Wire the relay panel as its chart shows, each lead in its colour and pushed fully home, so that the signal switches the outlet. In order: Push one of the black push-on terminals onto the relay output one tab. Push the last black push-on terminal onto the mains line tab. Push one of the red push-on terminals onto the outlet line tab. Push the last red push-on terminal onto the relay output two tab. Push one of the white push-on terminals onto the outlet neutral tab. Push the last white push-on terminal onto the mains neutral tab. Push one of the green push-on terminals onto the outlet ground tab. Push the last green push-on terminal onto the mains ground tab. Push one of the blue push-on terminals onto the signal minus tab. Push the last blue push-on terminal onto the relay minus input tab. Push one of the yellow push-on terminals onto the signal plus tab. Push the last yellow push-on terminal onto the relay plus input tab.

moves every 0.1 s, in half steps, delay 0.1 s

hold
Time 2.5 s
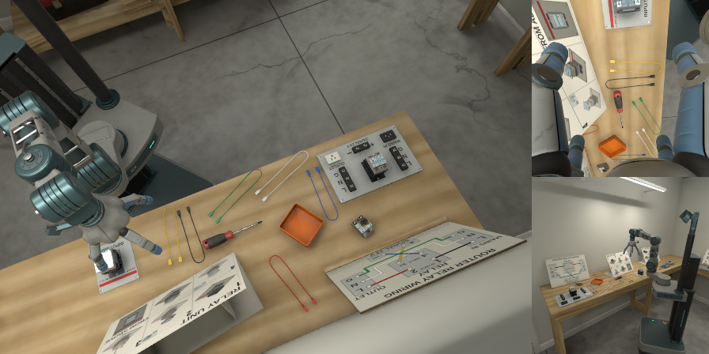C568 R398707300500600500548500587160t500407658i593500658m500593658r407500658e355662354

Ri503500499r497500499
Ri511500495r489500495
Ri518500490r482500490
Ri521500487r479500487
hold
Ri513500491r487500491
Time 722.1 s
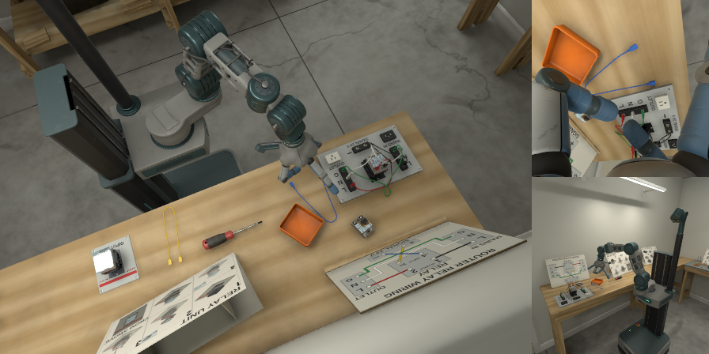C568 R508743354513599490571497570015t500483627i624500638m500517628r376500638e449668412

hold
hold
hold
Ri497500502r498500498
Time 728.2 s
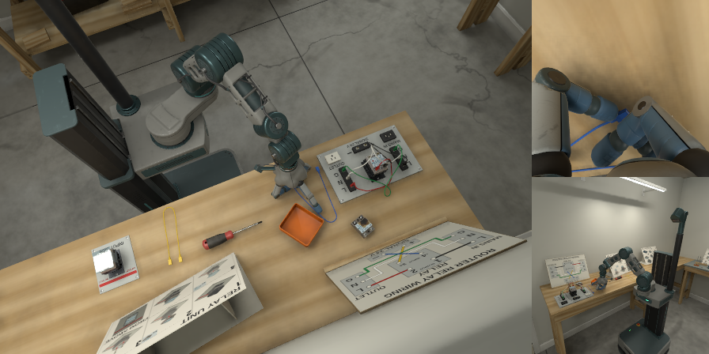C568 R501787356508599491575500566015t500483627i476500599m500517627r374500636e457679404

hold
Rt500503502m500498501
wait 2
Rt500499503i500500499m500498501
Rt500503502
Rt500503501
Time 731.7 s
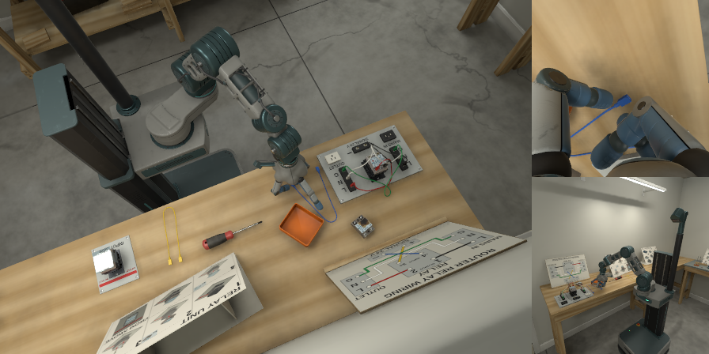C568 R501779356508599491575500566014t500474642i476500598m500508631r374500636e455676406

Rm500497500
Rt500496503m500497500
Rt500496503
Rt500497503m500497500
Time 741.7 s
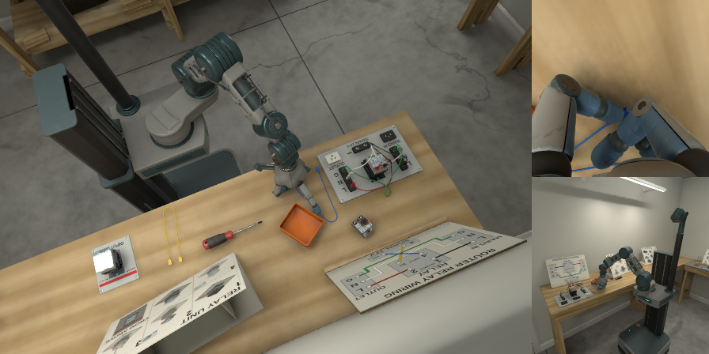C568 R501786356508599491577499563003t500492631i477500598m500513631r374500636e457678404

R502500503
hold
hold
Rt500502500
hold
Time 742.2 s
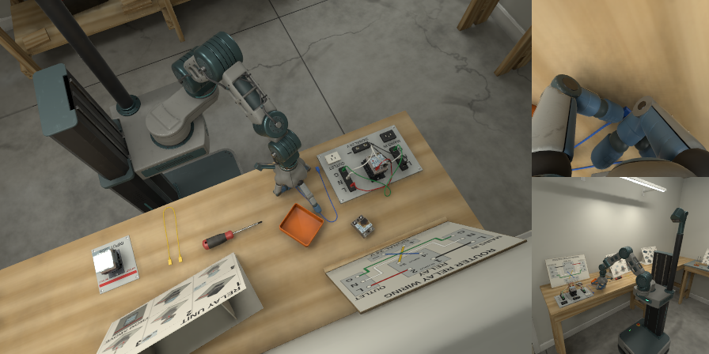C568 R502786356508599491577499563002t500492633i477500598m500513631r374500636e457678404

Rt500503500m500498499
hold
R501500502
R501498502
R501494502
R500486500e494502505
R500480500t500502500
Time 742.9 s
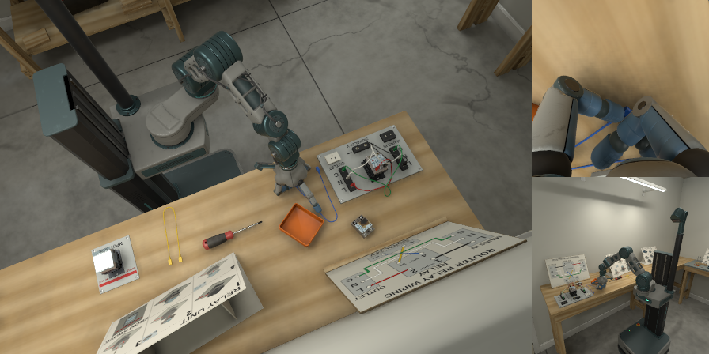C568 R502785356508599491577499563002t500493633i477500598m500514632r374500636e456677405

R500478500
R500482500
R500488497t500502500
R500494500m500496497
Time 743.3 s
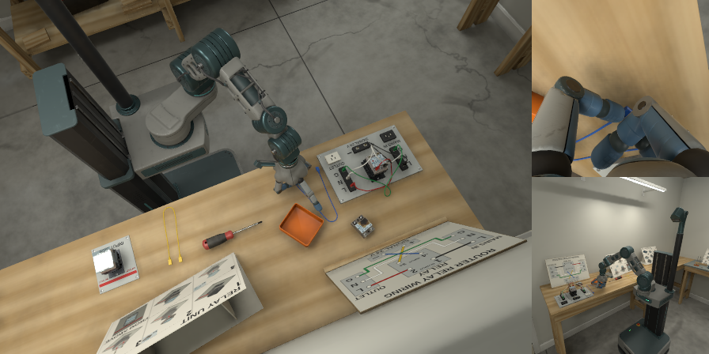C568 R502781356508599491577499563001t500494634i477500598m500514633r374500636e455676406

R500498500
hold
hold
R499494498
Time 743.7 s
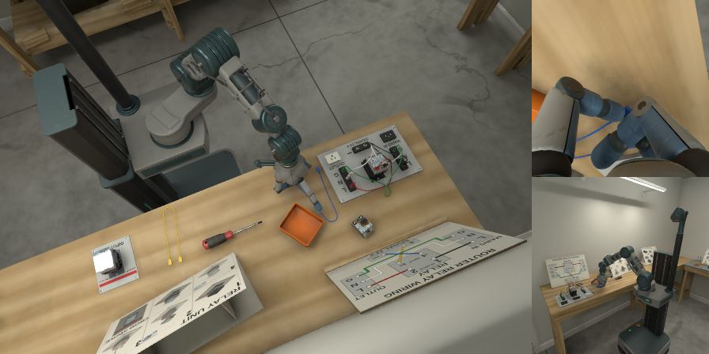C568 R502780356508599491577499563000t500494635i477500598m500513632r374500636e455676406

R499484496500502500500t500502499m500498499
R501468492501504502500
R501456489t500503499
R500450487501504502500t500503499
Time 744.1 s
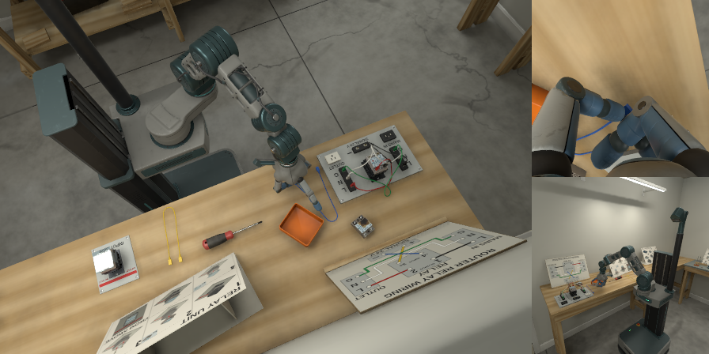C568 R502776356508599491578500562000t500494636i477500598m500512631r374500636e454675407

R498446484501504502500
R499444486502504503500t500503499
R500444484502504503500
R500442484504504502500
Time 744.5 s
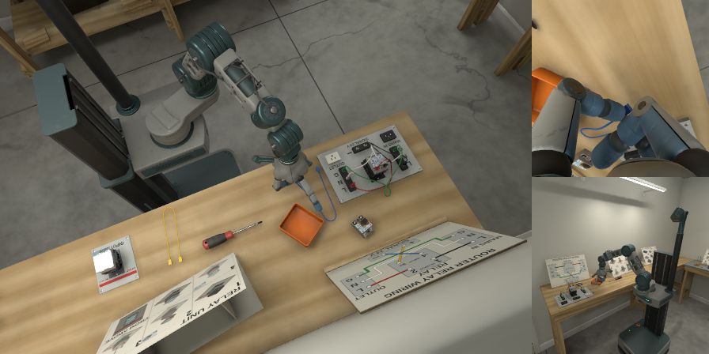C568 R501765353506599492580500560000t500495637i477500598m500512631r374500636e453672407

R499438483504504499500
R501436482504504499500
R501434479504504499500
R502436480504504499500
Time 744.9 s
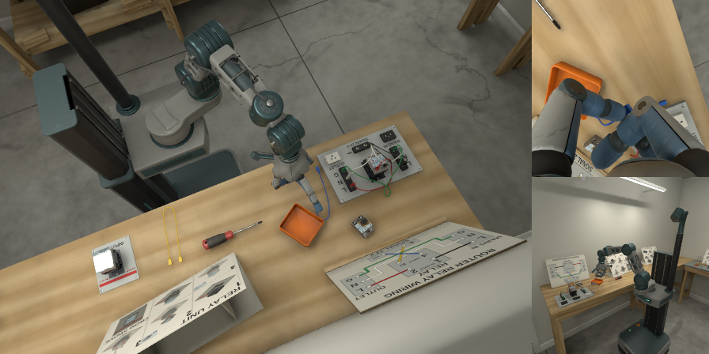C568 R501752349506600494582499558000t500495637i477500598m500512631r374500636e452670406

R499434483504504499500
R498434488503504498500
R497434492503506498500
R494434499506506498500
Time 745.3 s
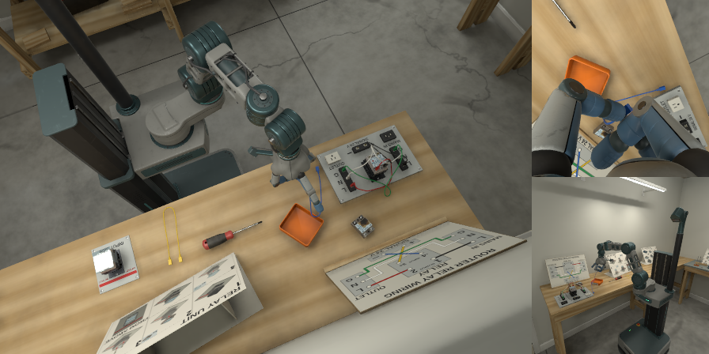C568 R501738346507600496583497555000t500495637i477500598m500512631r374500636e451668404

R494434502506506498500
R494438502504506499500
R494446505504506499500e483480452
R495462504e475482440
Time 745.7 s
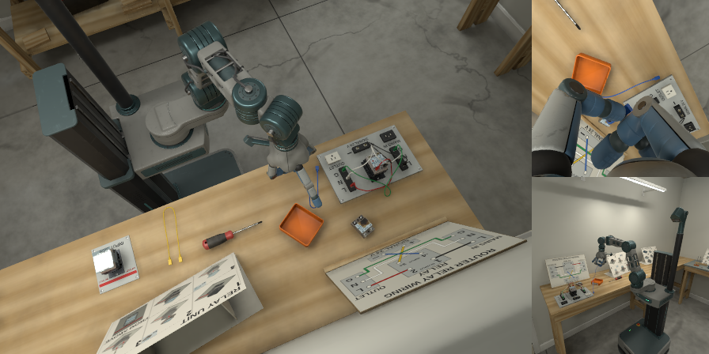C568 R500722346507600498586495551000t500495637i477500598m500512631r374500636e449664398

R492478499504504499500e467488436
R491494502e474492454
Re487498477
hold
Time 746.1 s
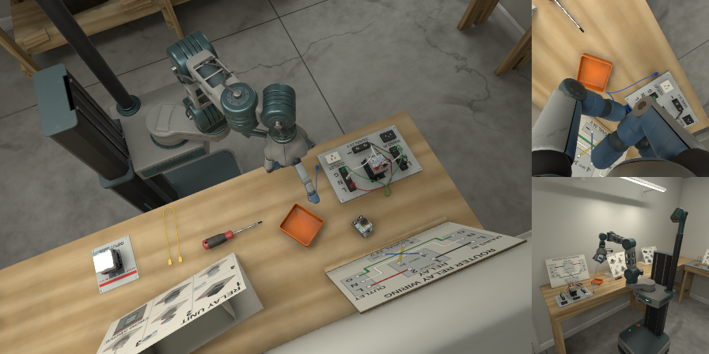C568 R499716346507600498587495549000t500495637i477500598m500512631r374500636e445662391

hold
hold
hold
hold
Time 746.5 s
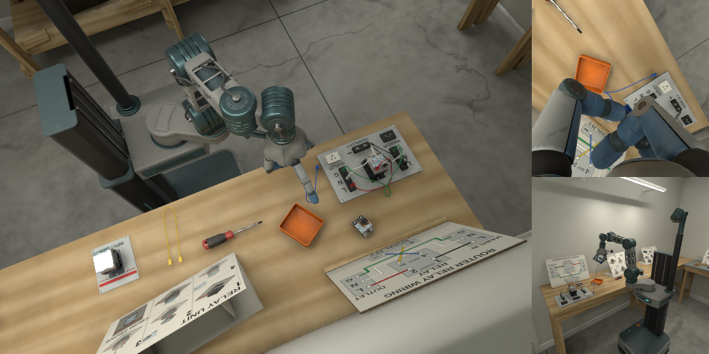C568 R499717347508600499587494549000t500495637i477500598m500512631r374500636e444662390

hold
hold
R501500502
hold
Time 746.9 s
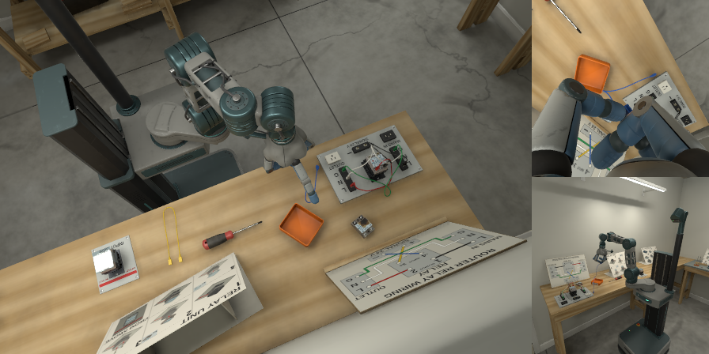C568 R499717347508600499587493549000t500495637i477500598m500512631r374500636e444662390

R500500500
hold
hold
hold
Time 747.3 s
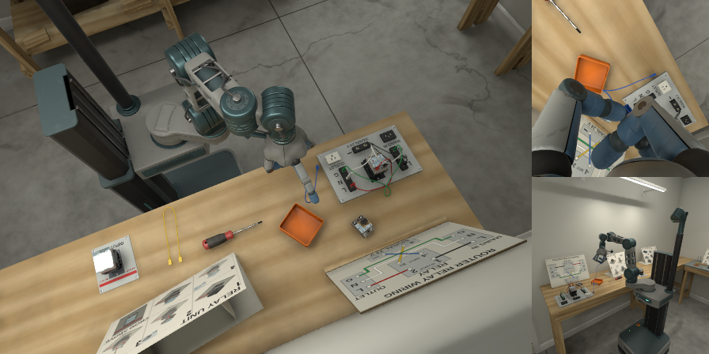C568 R499718347508600500587493549000t500495637i477500598m500512631r374500636e444662390

hold
hold
hold
hold
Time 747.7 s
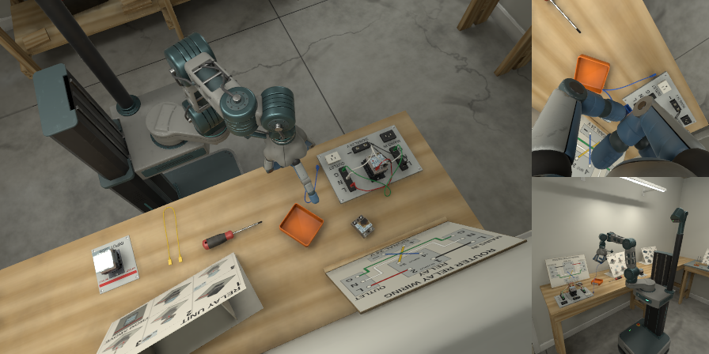C568 R499718347508600500587493549000t500495637i477500598m500512631r374500636e444662390

hold
hold
hold
hold
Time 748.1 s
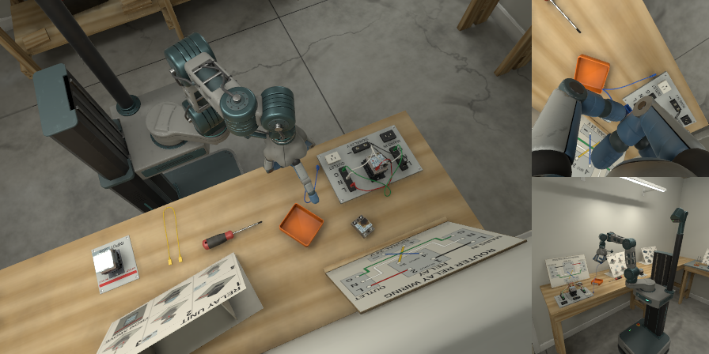C568 R499718347508600500587493549000t500495637i477500598m500512631r374500636e444662390

hold
hold
hold
hold
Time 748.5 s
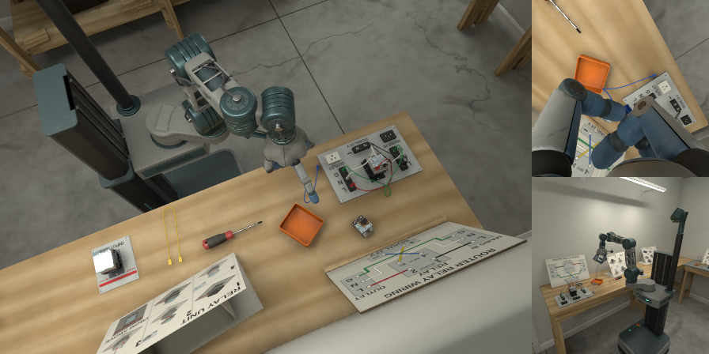C568 R499718347508600500587493549000t500495637i477500598m500512631r374500636e444662390

hold
hold
hold
hold
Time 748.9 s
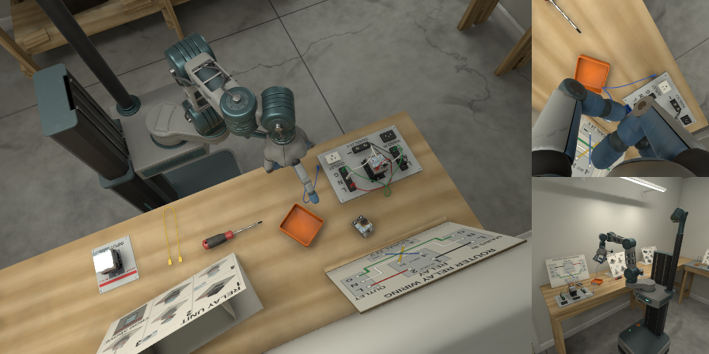C568 R499718347508600500587493549000t500495637i477500598m500512631r374500636e444662390

hold
hold
hold
hold
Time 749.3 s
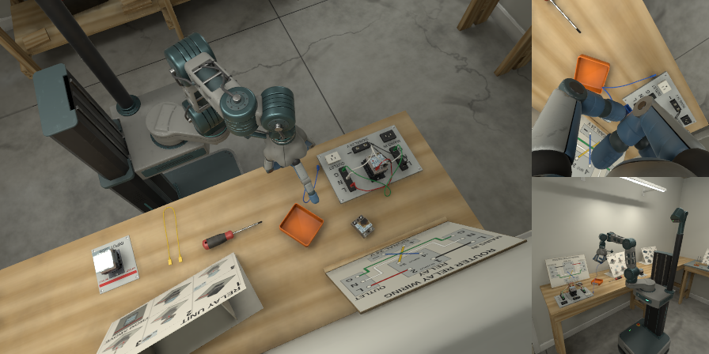C568 R499718347508600500587493549000t500495637i477500598m500512631r374500636e444662390

hold
hold
hold
hold
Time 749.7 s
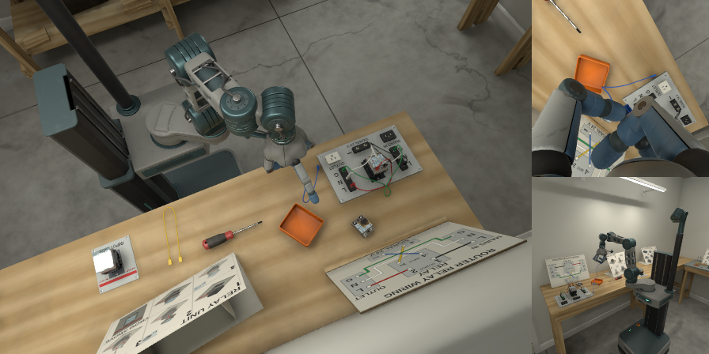C568 R499718347508600500587493549000t500495637i477500598m500512631r374500636e444662390

hold
hold
hold
hold
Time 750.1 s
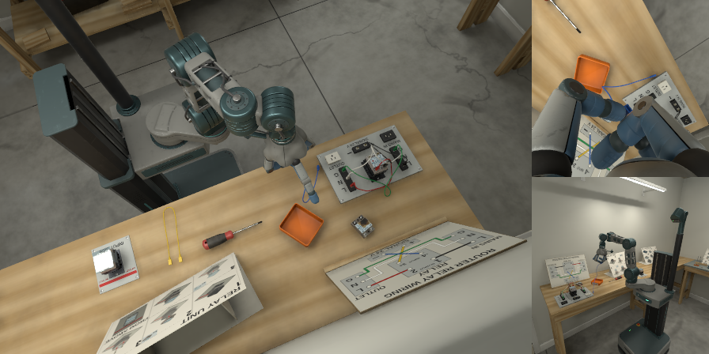C568 R499718347508600500587493549000t500495637i477500598m500512631r374500636e444662390

hold
hold
hold
hold
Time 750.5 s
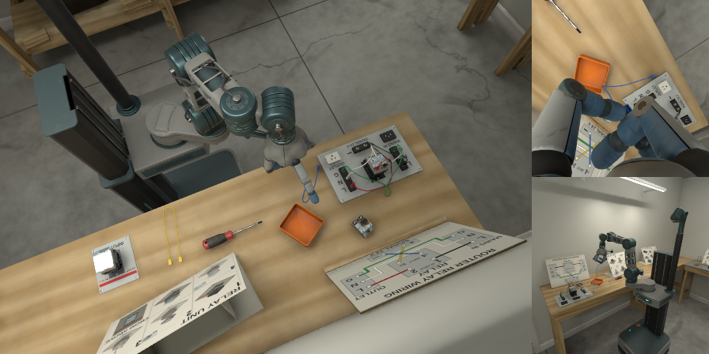C568 R499718347508600500587493549000t500495637i477500598m500512631r374500636e444662390

hold
hold
hold
hold
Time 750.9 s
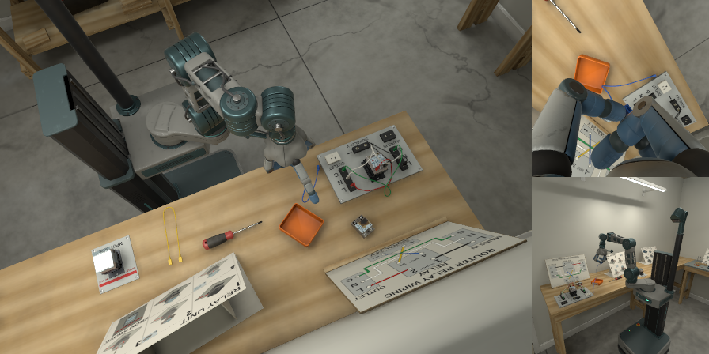C568 R499718347508600500587493549000t500495637i477500598m500512631r374500636e444662390

hold
hold
hold
hold
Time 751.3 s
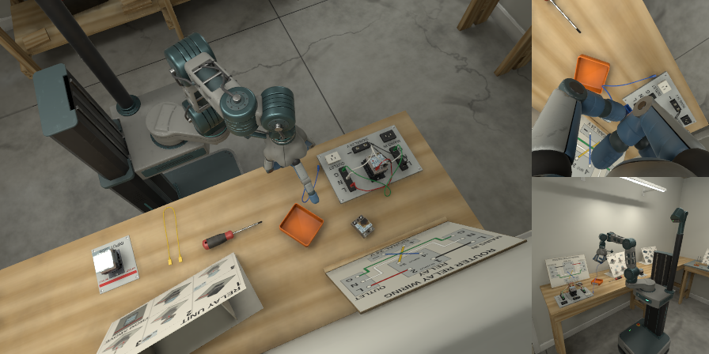C568 R499718347508600500587493549000t500495637i477500598m500512631r374500636e444662390

hold
hold
hold
hold
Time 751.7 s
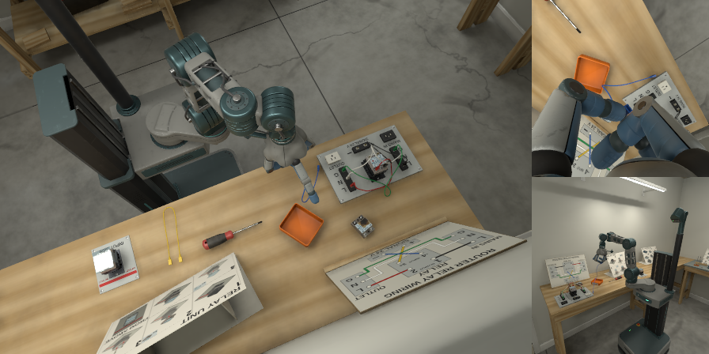C568 R499718347508600500587493549000t500495637i477500598m500512631r374500636e444662390

hold
hold
hold
hold
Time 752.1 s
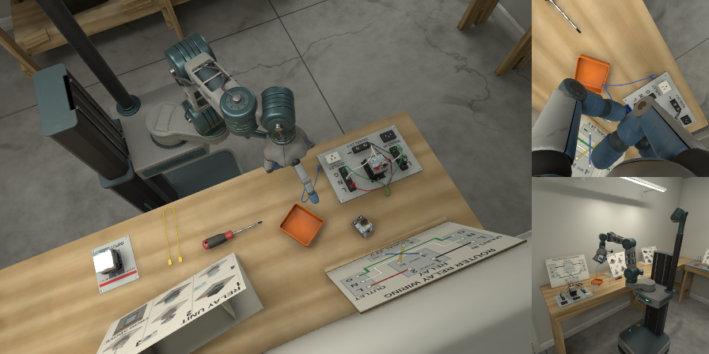C568 R499718347508600500587493549000t500495637i477500598m500512631r374500636e444662390

hold
hold
hold
hold
